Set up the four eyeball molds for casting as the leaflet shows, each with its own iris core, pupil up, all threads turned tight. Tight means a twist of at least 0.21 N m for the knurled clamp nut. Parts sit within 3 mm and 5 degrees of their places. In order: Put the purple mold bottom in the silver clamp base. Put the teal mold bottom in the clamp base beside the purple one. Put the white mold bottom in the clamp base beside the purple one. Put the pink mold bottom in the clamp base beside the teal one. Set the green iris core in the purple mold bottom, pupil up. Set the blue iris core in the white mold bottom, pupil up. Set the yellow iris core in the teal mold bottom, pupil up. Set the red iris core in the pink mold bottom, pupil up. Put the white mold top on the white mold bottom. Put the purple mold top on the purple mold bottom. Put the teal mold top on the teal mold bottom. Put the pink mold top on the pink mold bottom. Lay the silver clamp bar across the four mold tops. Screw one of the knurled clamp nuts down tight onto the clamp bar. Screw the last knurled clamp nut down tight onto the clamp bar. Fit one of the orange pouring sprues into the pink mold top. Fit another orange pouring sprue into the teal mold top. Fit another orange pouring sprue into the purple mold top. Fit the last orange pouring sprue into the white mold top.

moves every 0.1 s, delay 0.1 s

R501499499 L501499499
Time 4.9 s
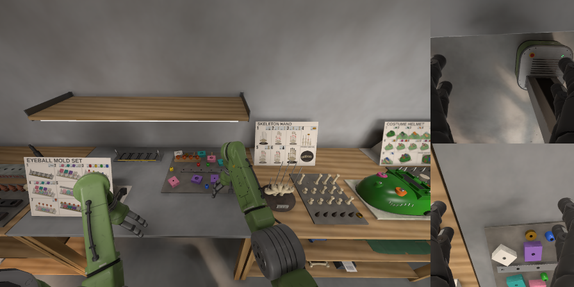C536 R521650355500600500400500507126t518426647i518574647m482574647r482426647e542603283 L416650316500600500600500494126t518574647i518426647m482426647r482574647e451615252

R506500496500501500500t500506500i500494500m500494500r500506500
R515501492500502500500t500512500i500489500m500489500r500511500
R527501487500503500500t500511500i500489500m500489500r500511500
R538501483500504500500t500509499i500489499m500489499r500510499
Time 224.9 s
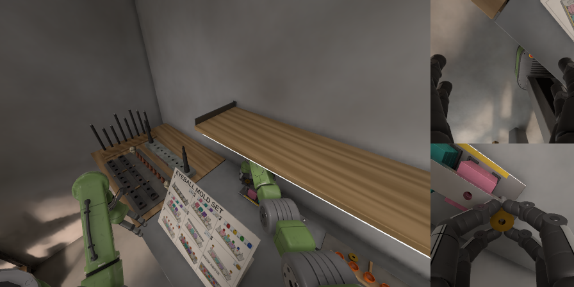C536 R548662383500600500403500523001t519491646i518508646m482509645r482491645e552608306 L417649315500600500600500494126t518574647i518426647m482426647r482574647e451614252

R500499498500557500500t499503499m500496499r500505499
R500498498500558500500t499502499i500497499m500497499r500503499
R500498498501558500500
R500499498501557500500i500497499m500497499
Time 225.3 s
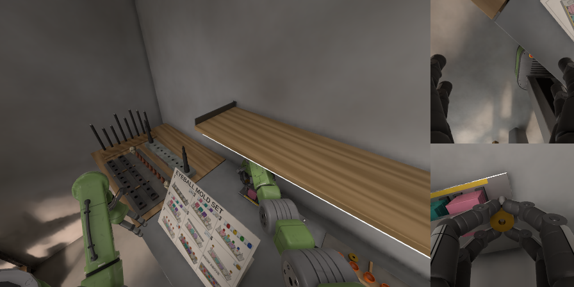C536 R549662383500600500452500588001t519491646i518508646m482510646r482491646e552609306 L417649315500600500600500494126t518574647i518426647m482426647r482574647e451614252

R500498499500558500500t500502499i500498499m500498499r500502499
R500498499500553500500
R500498499500543500500t500501500m500499500r500501500
R500498498501529500500i500499500
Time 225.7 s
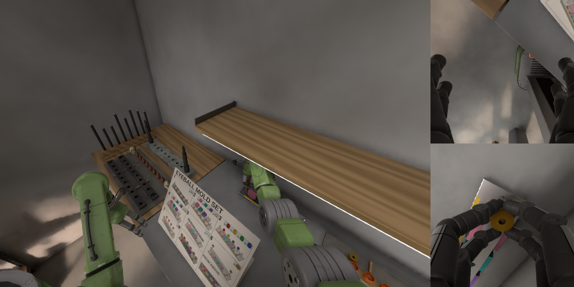C536 R549662383500600500530500595002t519491646i518509646m482510646r482491646e552609306 L417649315500600500600500494126t518574647i518426647m482426647r482574647e451614252

Rt499500500i500499500m500499500r500501500
R500499498500501500500t500499500i500501500m500501500r500499500
Rt500498500i500502500m500502500r500498500
Rt500497500i500502500m500503500r500497500
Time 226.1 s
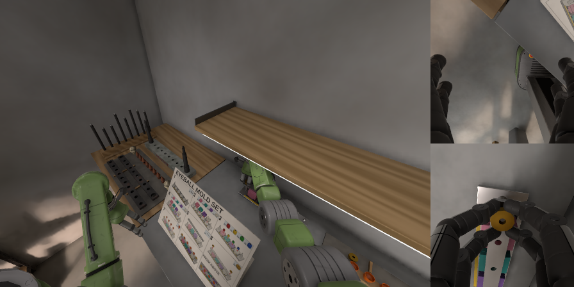C536 R549661383500600500553500585003t519491646i518510647m482511646r482491646e552610306 L417649315500600500600500494126t518574647i518426647m482426647r482574647e451614252

Rt500497500i500503500m500503500r500496500
Rt500494500i500508500m500507500r500492500
Ri500509500m500508500r500492500
Rt499496500i500506500m500505500
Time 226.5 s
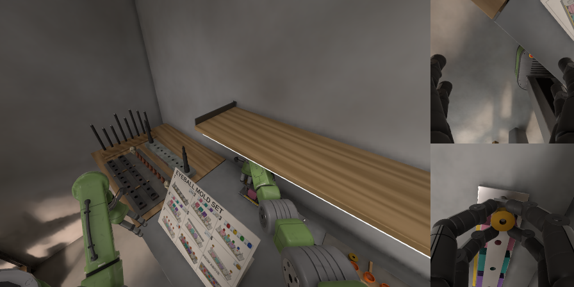C536 R548661383500600500552500585011t519486646i518513647m482515646r482486646e552610306 L417649315500600500600500494126t518574647i518426647m482426647r482574647e451614252

R502499498i500502500m500501500r500498500
hold
Rt500499500i500499500
hold
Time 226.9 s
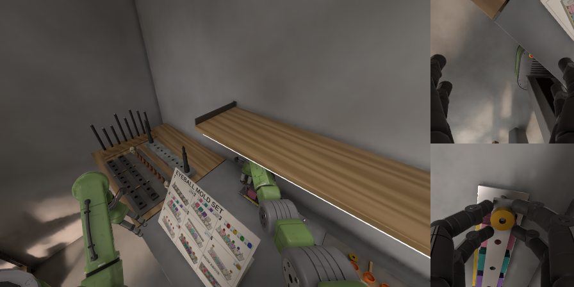C536 R549661383500600500552500585020t518483646i518519647m482519646r482481646e552610306 L417649315500600500600500494126t518574647i518426647m482426647r482574647e451614252

hold
R500499498500487500500
R500499498500472500500
R501499498500457500500
R501499498500448500500
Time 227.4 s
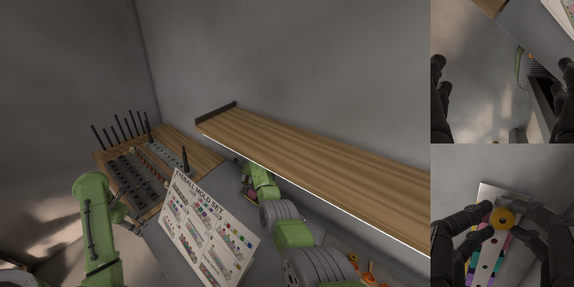C536 R549661383500600500535500594020t518482646i518518647m482519646r482481646e552610306 L417649315500600500600500494126t518574647i518426647m482426647r482574647e451614252

R501499499500445500500
R500499499500444500500
R500499499500443500500
R500499498500443500500
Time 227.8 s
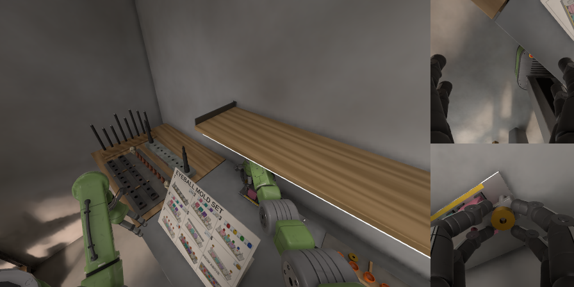C536 R549661383501600500461500592020t518482646i518518647m482519646r482481646e552609306 L417649315500600500600500494126t518574647i518426647m482426647r482574647e451614252

R501499498500444500500
R501499499500443500500
R501499499499443500500
R500499498499444500500
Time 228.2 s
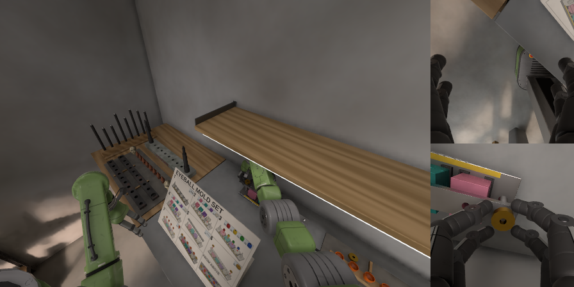C536 R549661383500600500403500524020t518482646i518518647m482519646r482481646e552608306 L417649315500600500600500494126t518574647i518426647m482426647r482574647e451614252

R500499498500443500500
R500500498500443500500
R501499499500444500500
R501499499500444500500
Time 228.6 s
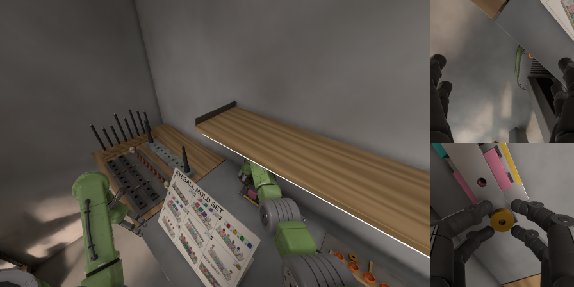C536 R549661383500600500411500454020t518482646i518518647m482519646r482481646e552607306 L417649315500600500600500494126t518574647i518426647m482426647r482574647e451614252

R501499498500443500500
R500499498500443500500
R500499499500444500500
R500499499500444500500
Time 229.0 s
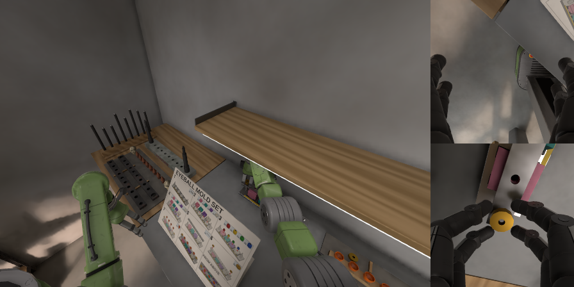C536 R549661383500600500473500404020t518482646i518518647m482519646r482481646e552605306 L417649315500600500600500494126t518574647i518426647m482426647r482574647e451614252

R501499498500444500500
R501499498500443500500
R501499498500443500500
R500499499500444501500
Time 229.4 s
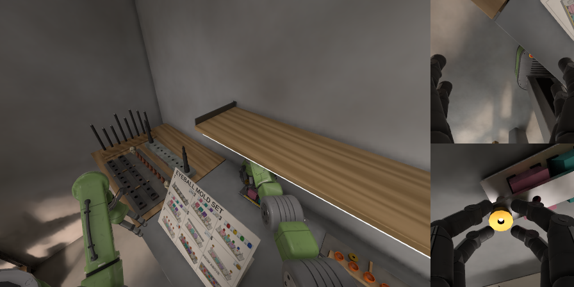C536 R549661383501600500560499420020t518482646i518518647m482519646r482481646e552602305 L417649315500600500600500494126t518574647i518426647m482426647r482574647e451614252

R500499499500444501500
R501499499500443500500
R501499498500443500500
R500499498500445500500t500502500i500497500m500498500r500502500
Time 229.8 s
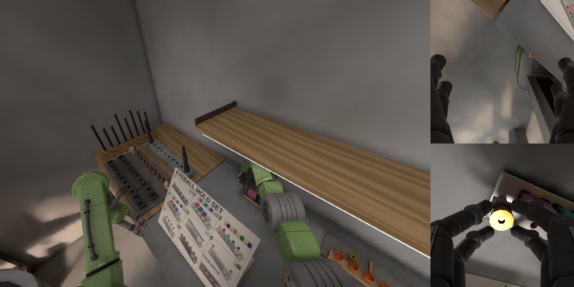C536 R549661383501600500599499489020t518482646i518518647m482519646r482481646e552599305 L417649315500600500600500494126t518574647i518426647m482426647r482574647e451614252

R500499499500453500500t500505500i500495500m500496500r500504500
R500499499500463500500
R500499498500479501500t500505500i500495500m500496500r500504500
Rt500504500i500496500m500496500r500504500
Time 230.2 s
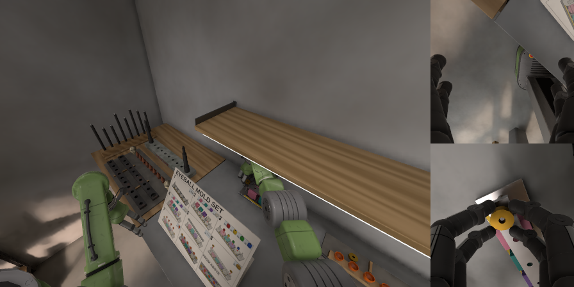C536 R549661383501600500589500545013t518486646i518514647m482516646r482484646e552597305 L417649315500600500600500494126t518574647i518426647m482426647r482574647e451614252

R501500498500500500500m500496500r500504500
R501500499500504500500t500503499i500495498m500497499r500503499
R501500499500515500500t500508497i500488495m500490496r500510496
R501499498500528500500
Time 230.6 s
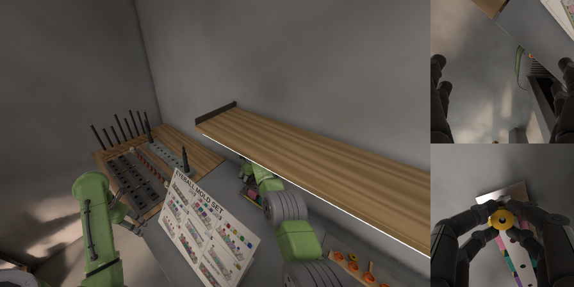C536 R549661383500600500588500547007t518489647i518512646m482511646r482489646e553597305 L417649315500600500600500494126t518574647i518426647m482426647r482574647e451614252

R501499498500542500500t500507496i500489495m500491496
R500499498501551500500
R500498498501555500500t500509496i500488495m500491496r500508497
R500498498500557500500i500488495m500490496r500509496
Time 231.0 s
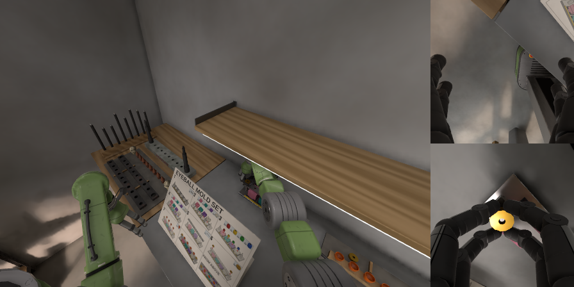C536 R549662383500600500599500487002t519490645i518509645m482509645r482491645e552601305 L417649315500600500600500494126t518574647i518426647m482426647r482574647e451614252

R500498498500557500500t500511496i500485494m500487495r500512495
R500498498500557500500t499511495i500485493m500487494
R500498498500557500500t499510496i500486494m500489495r500511495
R500498499500557500500t499507497i500489495m500490496r500509496
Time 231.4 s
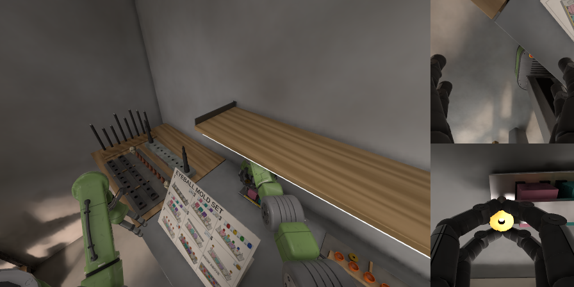C536 R549662382500600500558500418000t519493645i518507645m482507645r482492645e552603305 L417649315500600500600500494126t518574647i518426647m482426647r482574647e451614252

R500498499500557500500t499504498i500492496m500493497r500507497
R501498499500556500500t499503499i500494498m500495498r500505498
R501498499500556500500t499501500i500496499m500497499r500503499
R501498499500557499500t499501500i500497499m500498499r500502499
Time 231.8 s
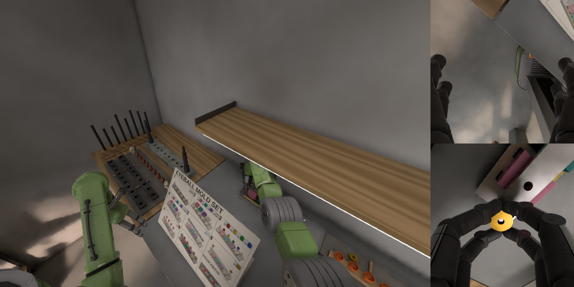C536 R549662383500600500490500401000t519493645i518507645m482508645r482492645e553605305 L417649315500600500600500494126t518574647i518426647m482426647r482574647e451614252

R501498499500557499500t499501500i500497499m500498500r500501500
R501498499500557500500t499500500i500498499m500499500r500501500
R501498498501557500500i500499499m500499500r500500501
R501499498501557500500t499499500i500499500m500500499r500499500
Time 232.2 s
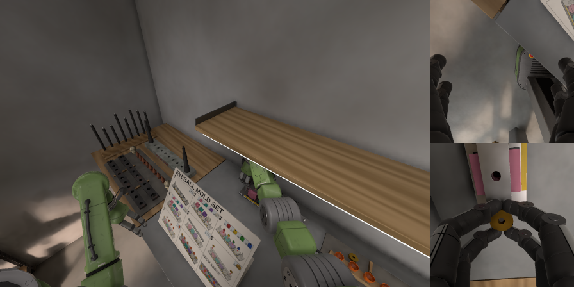C536 R549661383500600500421500439000t519492646i518508646m482509646r482491645e552607306 L417649315500600500600500494126t518574647i518426647m482426647r482574647e451614252

R502499498500556500500m500501500r500499500
R502499498500557500500i500499500
R501499498500557500500i500500499
R501499498500557500500r500498501
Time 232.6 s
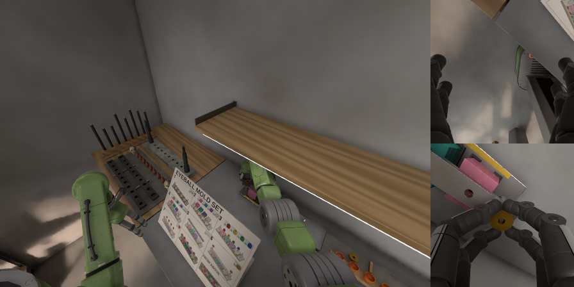C536 R549661383501600500404500527000t519492646i518509647m482511646r482491645e552609306 L417649315500600500600500494126t518574647i518426647m482426647r482574647e451614252

R501499498500557500500
R501498497500557500500i500499500
R501498497500557500500t499500500i500498500m500499500r500499500
R501499498500557501500
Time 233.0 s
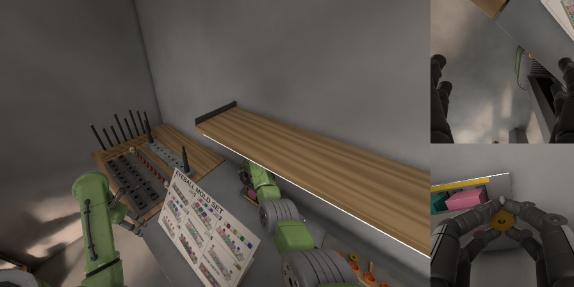C536 R549661383501600500445501583001t519492646i518509646m482511646r482491646e552609306 L417649315500600500600500494126t518574647i518426647m482426647r482574647e451614252

R501499498501556500500
R501499497501555500500
R501499497500548500500i500499500
R501499497500537501500t499499501m500499500
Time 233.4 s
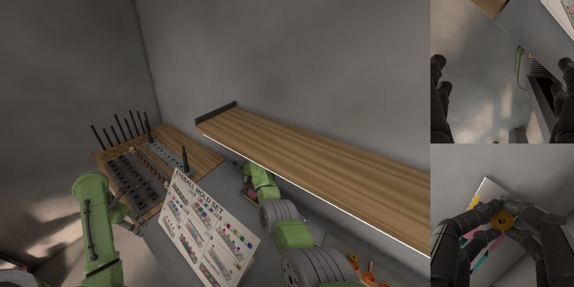C536 R549661383501600500522499598001t519492646i518509647m482511646r482491646e552610306 L417649315500600500600500494126t518574647i518426647m482426647r482574647e451614252

R501499497500520500500t499497501i500502500m500501500r500497501
R501499497500506500500t499493501i500506500m500505500r500494501
Rt499491500i500508500m500507500r500492501
Rt499492500i500508500r500492501
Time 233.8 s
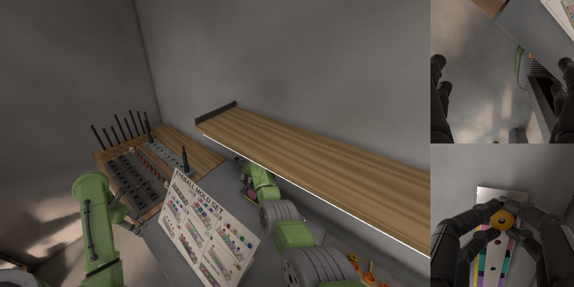C536 R549661383500600500553500585008t519488647i518512647m482513646r482488646e552610306 L417649315500600500600500494126t518574647i518426647m482426647r482574647e451614252

R501499498500499500500i500507500
Ri500503500r500498500
Ri500501500
R500500499500497500500i500499500
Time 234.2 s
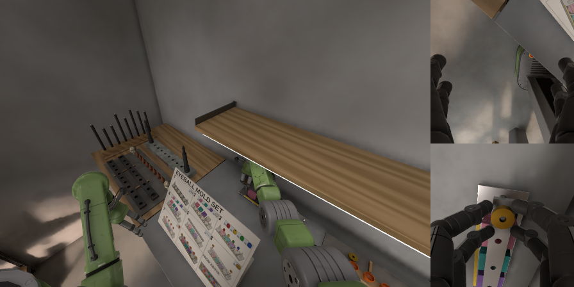C536 R549661383500600500553500585021t518482647i518519647m482518647r482482647e552610306 L417649315500600500600500494126t518574647i518426647m482426647r482574647e451614252

R500499499500486500500
R500499498500473500500
R500499498500459500500
R500500498500449500500
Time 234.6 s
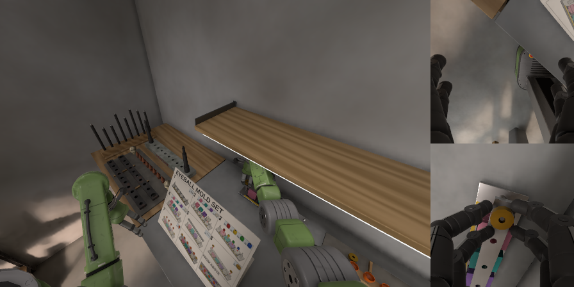C536 R549661383500600500535500594020t518482647i518518647m482518647r482482647e552610306 L417649315500600500600500494126t518574647i518426647m482426647r482574647e451614252

R500499499500444500500
R501499498500443500500
R501499498500444500500
R501499498499444500500
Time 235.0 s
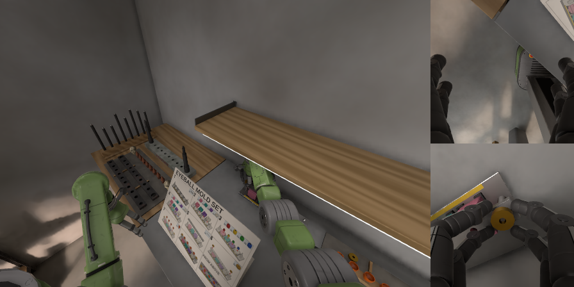C536 R549661383500600500460500592020t518482647i518518647m482518647r482482647e552609306 L417649315500600500600500494126t518574647i518426647m482426647r482574647e451614252

R500499499500443500500
R500498499500443500500
R500499498500443500500
R501499499500443500500
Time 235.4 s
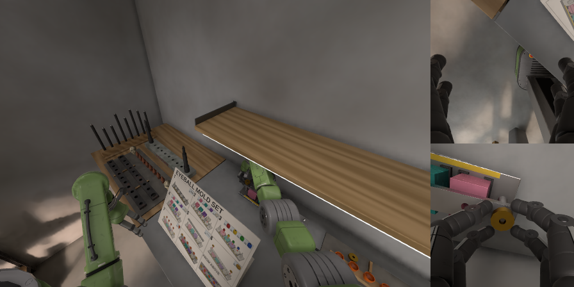C536 R549661383500600500406500534020t518482647i518518647m482518647r482482647e552608306 L417649315500600500600500494126t518574647i518426647m482426647r482574647e451614252

R501500498500444500500
R501499499500444500500
R500499499500443500500
R500499498500443500500
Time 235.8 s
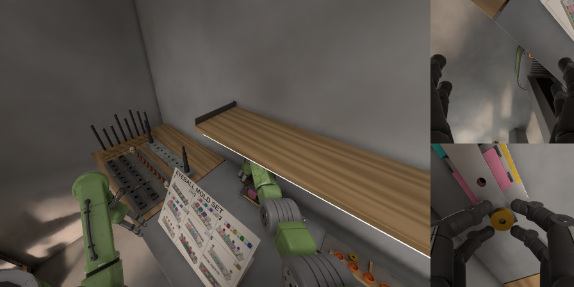C536 R549661383500600500416500445020t518482647i518518647m482518647r482482647e552606306 L417649315500600500600500494126t518574647i518426647m482426647r482574647e451614252

R500499498500444500500
R501499499500444500500
R501499499500444500500
R501499498500443500500
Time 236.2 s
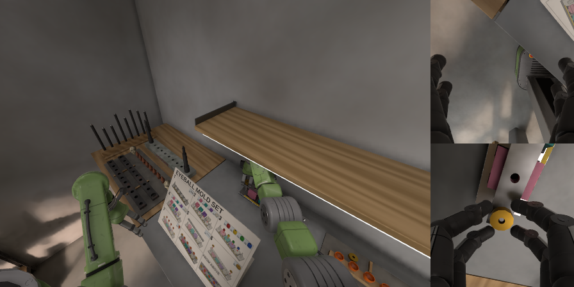C536 R549661383500600500482500402020t518482647i518518647m482518647r482482647e552604306 L417649315500600500600500494126t518574647i518426647m482426647r482574647e451614252

R500499498501443500500
R500499498501443500500
R500499498500444500500
R501499499500444500500
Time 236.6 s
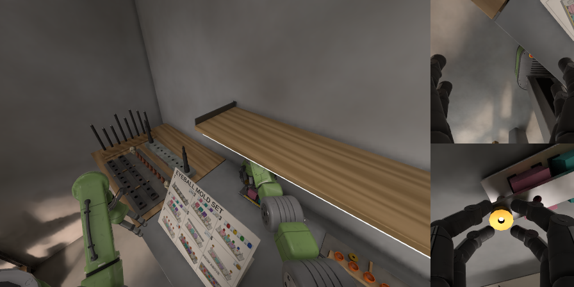C536 R549661382500600500552500414020t518482647i518518647m482518647r482482647e552603305 L417649315500600500600500494126t518574647i518426647m482426647r482574647e451614252

R501499499500444500500
R501499499500443500500
R500499499500443500500
R500500498500445500500t500503500i500497500m500497500r500503500
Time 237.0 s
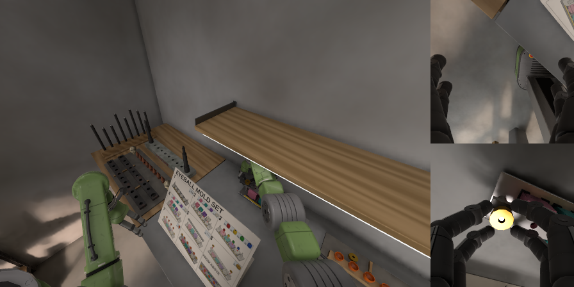C536 R549661383500600500598500479020t518482647i518518647m482518647r482482647e552600305 L417649315500600500600500494126t518574647i518426647m482426647r482574647e451614252

R500499498500453500500t500505500i500495500m500495500r500505500
R501499498500463500500i500495500r500505500
R501499499500479500500t500505500i500495500m500495500r500505500
Rt500503499i500496499m500496499r500504499
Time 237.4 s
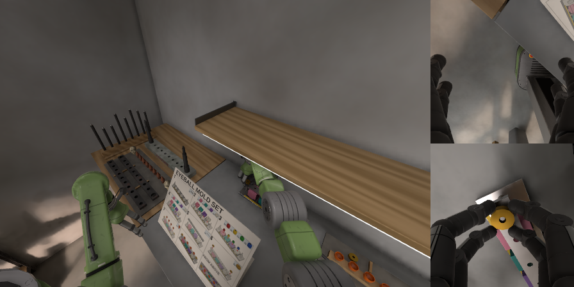C536 R549661383501600500587500549012t518486647i518514647m482514647r482486647e552597305 L417649315500600500600500494126t518574647i518426647m482426647r482574647e451614252

R500499498500500500500t500509496i500486494m500487494r500514494
R500499498500504500500t500510495i500485493m500486493r500514493
R500499498500515500500t500507497i500490495m500492496r500508496
R501498498500528500500t500507497i500489495m500492496r500506497
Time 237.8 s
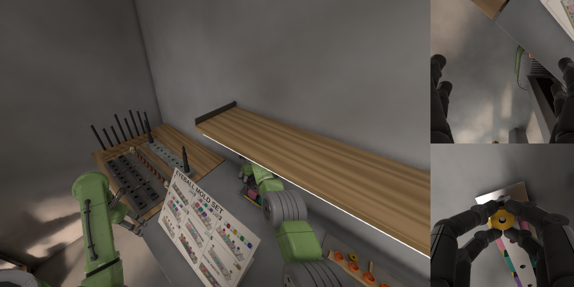C536 R549662383501600500587499549004t518490645i518510645m482508644r482493644e552597305 L417649315500600500600500494126t518574647i518426647m482426647r482574647e451614252

R500498498500542500500t500508496i500487494m500489495r500510495
R500498498501552500500t500509496m500488495r500511495
R500498498501556500500t500510495i500484492m500486493r500513493
R501498498501557500500t500512494i500482490m500484492r500515492
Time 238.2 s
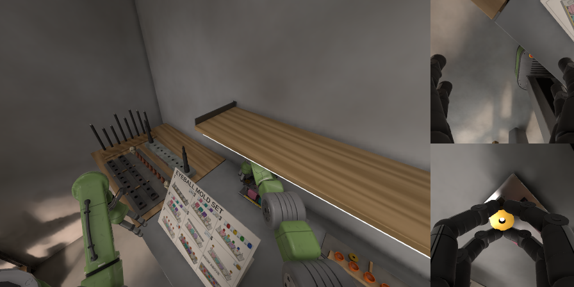C536 R549662382501600500599499486003t519490645i518509645m482508644r482493644e552601305 L417649315500600500600500494126t518574647i518426647m482426647r482574647e451614252

R501498499500556500500i500481490m500484491r500516491
R500498499500557500500t499513494i500481490m500483491r500517491
R500497499500557500500t499513494
R501497499501557500500
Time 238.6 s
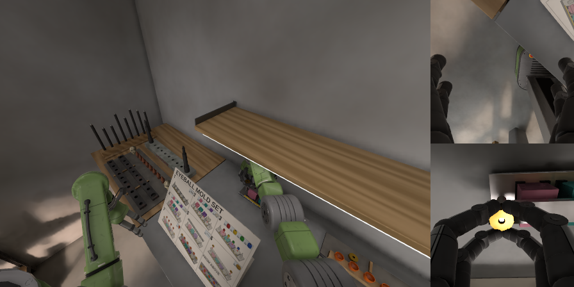C536 R549662383500600500558500418000t519491645i518507644m482506644r482494643e552603305 L417649315500600500600500494126t518574647i518426647m482426647r482574647e451614252

R501497499501556500500
R501497498500557500500
R501497498500557500500t499512495i500483492m500484493r500516493
R501497498500557500500
